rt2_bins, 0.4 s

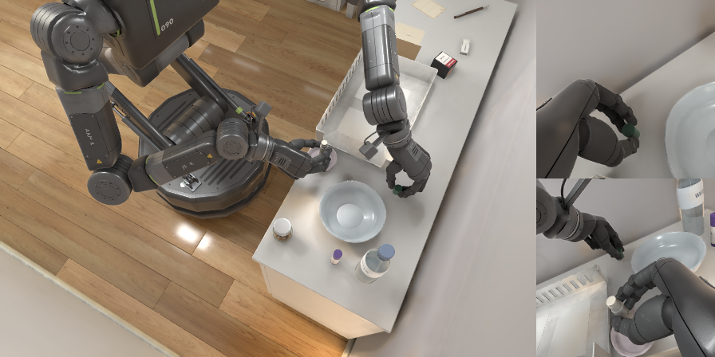R 515 14 77, 23 83 -50, 96 -27 0, 12, tips 15 31 124, 24 57 126, 6 59 125, -10 43 56, -22 42 51. L 706 56 49, 4 -17 -98, -99 -10 -2, 11, tips 15 -32 124, 24 -58 125, 6 -57 125, -10 -43 56, -22 -42 51. Camera 724 -383 880, -30 29 -91, 77 64 -5

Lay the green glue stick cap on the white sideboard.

0 128 129 123 129 129 129 255 128 128 128 128 128 128 128 128 128 128 128 128 128 128 128 130 128 119 129 128 129 255 128 128 128 128 128 128 128 128 128 128 128 128 128 128 128
